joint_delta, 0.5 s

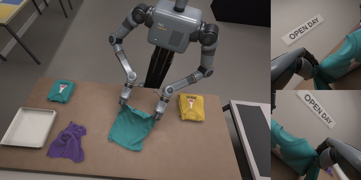R joints 8 41 -56 101 -43 -49 92, 534 -124 181, 47 0 -89, 88 4 46, 0, tips 17 43 121, 24 57 125, 6 56 124, -13 49 121. L joints -2 30 -44 101 -45 -42 81, 533 119 187, 47 -2 -88, -88 1 -47, 0, tips 17 -45 121, 24 -58 125, 6 -56 124, -13 -52 121. Torso joints 870. Base. Camera 877 40 1085, -48 -13 -87, -39 92 7

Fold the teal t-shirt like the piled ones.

R440504468486438503556500t503521490i498482492m500492496r500500500 L427499480483419514563500t503481491i499516493m500507497r500500500 B500500500
